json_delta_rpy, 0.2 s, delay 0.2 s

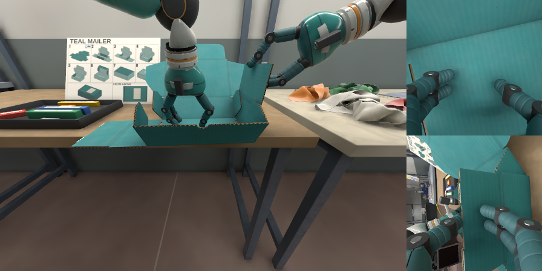R 543 -128 949, 28 84 -47, 2 -50 -87, 22, tips 0 -20 146, 12 16 147, -12 21 149. L 537 38 821, 30 -2 -95, -20 -98 -4, 54, tips 0 36 145, 12 -34 146, -12 -37 146. Base. Head 0 28. Camera 188 0 963, 88 0 -47, 0 -100 0

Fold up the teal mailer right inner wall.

{"right": {"position": {"x": 4.1, "y": 18.5, "z": -5.1}, "rotation": {"roll": 1.6, "pitch": -0.3, "yaw": -0.8}, "grip": 0.10, "thumb": {"thumb_x": 0.0, "thumb_y": 2.4, "thumb_z": -1.4}, "index": {"index_x": 0.0, "index_y": -2.6, "index_z": -1.4}, "middle": {"middle_x": 0.0, "middle_y": 0.5, "middle_z": -1.2}}, "left": {"grip": 0.42, "thumb": {"thumb_x": 0.0, "thumb_y": 0.6, "thumb_z": -0.9}}}
